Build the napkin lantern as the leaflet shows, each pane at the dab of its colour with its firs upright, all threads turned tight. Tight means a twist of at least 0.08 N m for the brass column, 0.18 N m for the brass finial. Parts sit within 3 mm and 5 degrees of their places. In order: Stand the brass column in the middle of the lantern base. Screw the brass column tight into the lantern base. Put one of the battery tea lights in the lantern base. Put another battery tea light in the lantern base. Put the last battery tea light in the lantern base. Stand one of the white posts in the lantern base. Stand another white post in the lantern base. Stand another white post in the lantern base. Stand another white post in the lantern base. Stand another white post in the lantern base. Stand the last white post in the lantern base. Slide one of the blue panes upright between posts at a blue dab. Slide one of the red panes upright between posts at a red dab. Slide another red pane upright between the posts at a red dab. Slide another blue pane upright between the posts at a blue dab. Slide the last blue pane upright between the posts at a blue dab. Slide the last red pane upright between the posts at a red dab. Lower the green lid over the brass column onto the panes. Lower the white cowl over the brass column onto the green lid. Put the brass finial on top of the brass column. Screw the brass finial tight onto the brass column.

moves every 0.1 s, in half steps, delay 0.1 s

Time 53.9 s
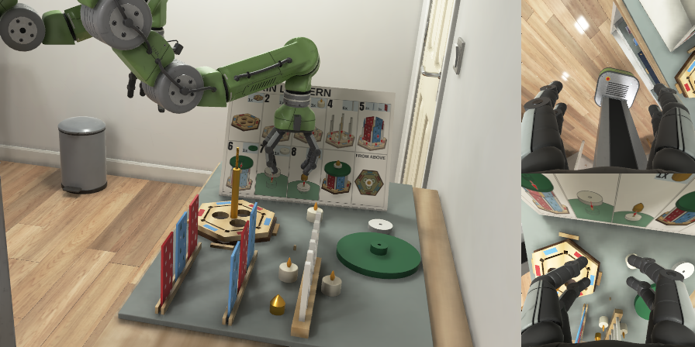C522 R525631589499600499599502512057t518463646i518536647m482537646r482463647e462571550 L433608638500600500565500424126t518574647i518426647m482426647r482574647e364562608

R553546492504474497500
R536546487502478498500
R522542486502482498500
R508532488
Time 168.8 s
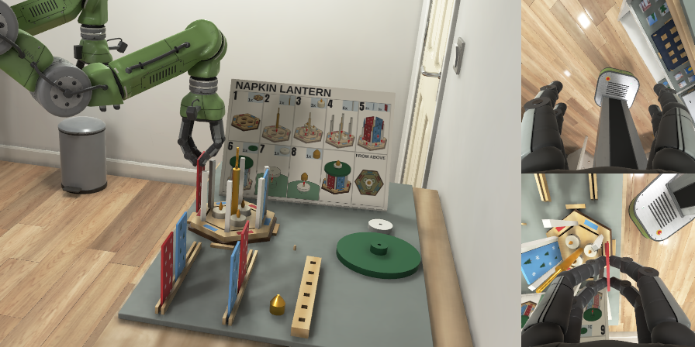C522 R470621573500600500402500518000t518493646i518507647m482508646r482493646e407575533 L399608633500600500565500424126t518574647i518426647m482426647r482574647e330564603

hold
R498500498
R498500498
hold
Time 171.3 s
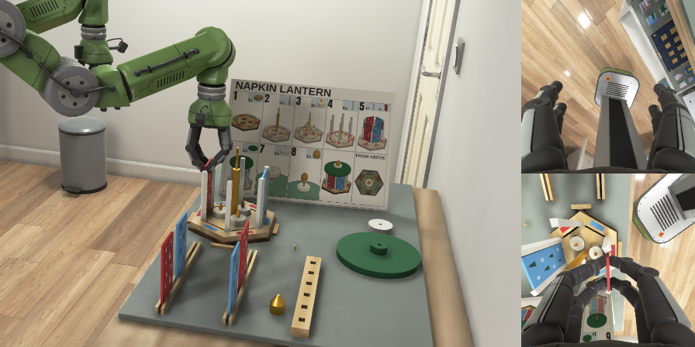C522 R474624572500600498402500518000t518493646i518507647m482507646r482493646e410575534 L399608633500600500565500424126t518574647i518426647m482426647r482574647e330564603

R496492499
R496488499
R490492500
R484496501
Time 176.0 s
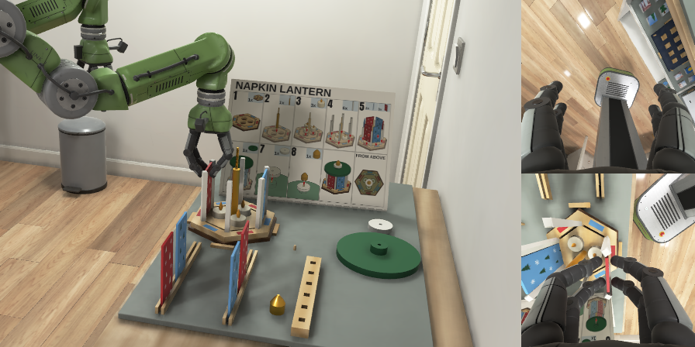C522 R474627572499600499402500518013t518483645i518512647m482513646r482488646e409576534 L399608633500600500565500424126t518574647i518426647m482426647r482574647e330564603

Ri500504500m500506501r500495500
Ri500505500m500505501r500494501
Ri500505500r500496501
hold
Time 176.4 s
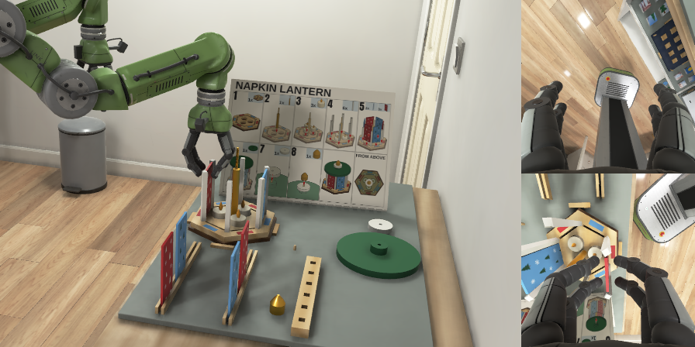C522 R474627572500600499402500518020t518481647i518517646m482518646r482482646e409576534 L399608633500600500565500424126t518574647i518426647m482426647r482574647e330564603

hold
R498484500
R497468496502498500500
R492454479
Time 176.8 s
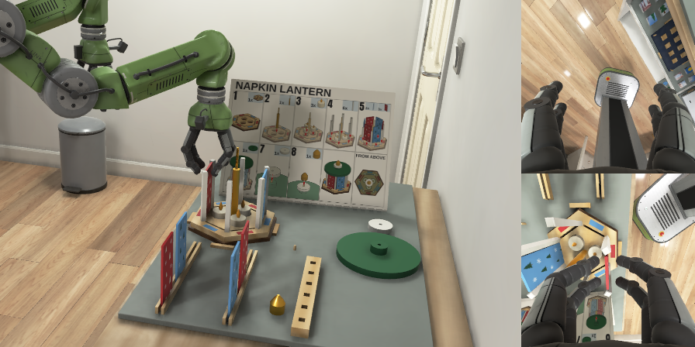C522 R474624572500600499401500517023t518481647i518520646m482519646r482481647e409575534 L399608633500600500565500424126t518574647i518426647m482426647r482574647e330564603

R490448455502496500500
R503454428
R522464407
R540478393
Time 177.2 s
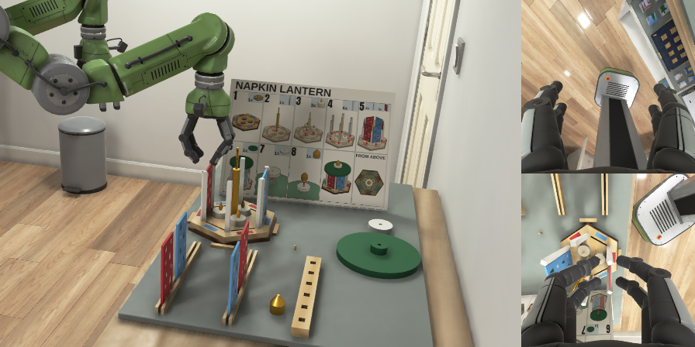C522 R476614558500600501401500515023t518481647i518520646m482519646r482481647e407572529 L399608633500600500565500424126t518574647i518426647m482426647r482574647e330564603

R553488385
R560496382498502500500
R562504381498504500500
R559512384498504498500
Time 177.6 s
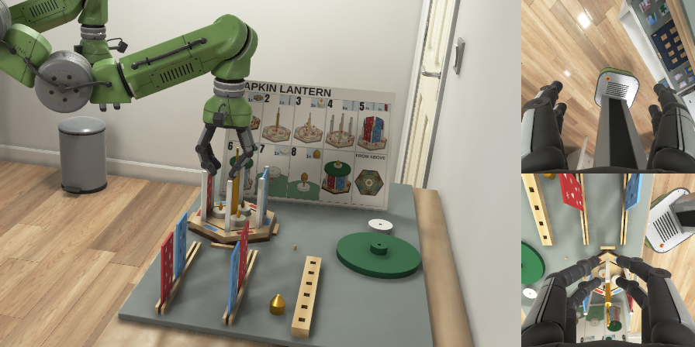C522 R488613534499600501401499517023t518481647i518520646m482519646r482481647e414569523 L399608633500600500565500424126t518574647i518426647m482426647r482574647e331564603

R551518387
R537526398498502498500
R525532412
R510538433
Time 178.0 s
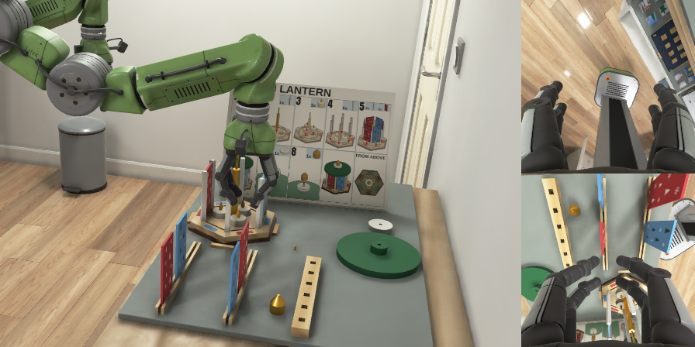C522 R497619512499600500402499518023t518481647i518520646m482519646r482481647e421569517 L399608632500600500565500424126t518574647i518426647m482426647r482574647e330564603

R498538454
R490532477
R491522494
R494512501
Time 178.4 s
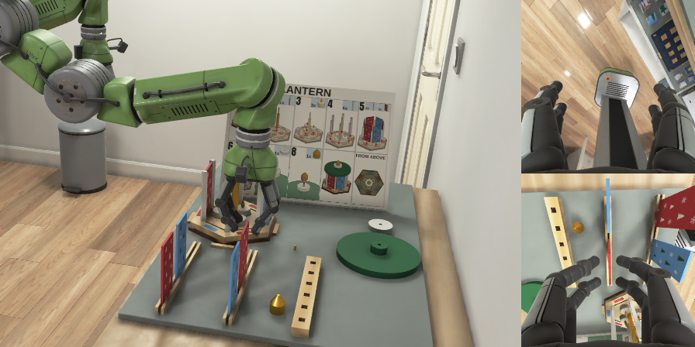C522 R496626505499600500402499518023t518481647i518520646m482519646r482481647e420572515 L399608632500600500565500424126t518574647i518426647m482426647r482574647e330564603

hold
hold
hold
hold
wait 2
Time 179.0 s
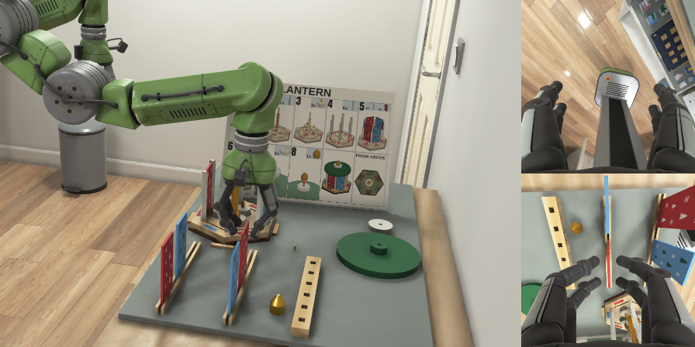C522 R496627505500600500402500518023t518481647i518520646m482519646r482481647e420572515 L399608632500600500565500424126t518574647i518426647m482426647r482574647e330564603

R496498503
hold
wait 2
R498504500t500505500i500496500m500496500r500505500
R496512501
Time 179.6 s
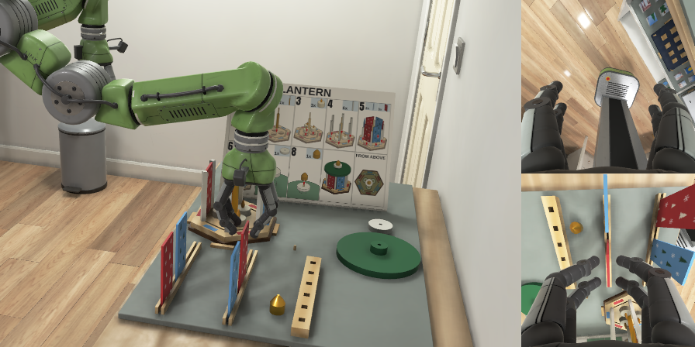C522 R496627506500600500402500518023t518481647i518520646m482519646r482481647e420572515 L399608632500600500565500424126t518574647i518426647m482426647r482574647e330564603

Rt500505500i500496500m500496500r500505500
R498502500t500505500i500496500m500496500r500506500
Rt500505500i500496500m500496500r500505500
Rt500505500i500496500m500496500r500506500
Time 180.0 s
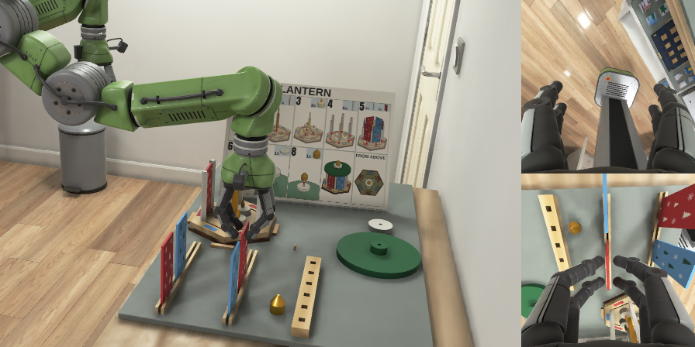C522 R496628506500600500402500518009t518489647i518514646m482514646r482488647e420572515 L399608632500600500565500424126t518574647i518426647m482426647r482574647e330564603

Rt500505500i500496500m500495500r500506500
Rt500505500i500496500m500496500r500506500
Rt500504500i500496500m500495500
Rt500501500i500499500m500499500r500502499
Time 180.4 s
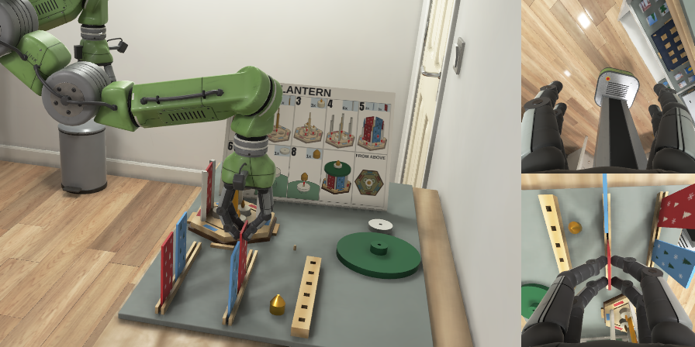C522 R496628506500600500402500518001t518493647i518511647m482511647r482493648e420572515 L399608632500600500565500424126t518574647i518426647m482426647r482574647e330564603

Rt500506497i500492496m500491496r500509495
Rt500511494i500485492m500484492r500517491
Rt500514492i500480490m500480489r500521489
R498494500t500513493i500481491
R498478498r500519490
R498458500
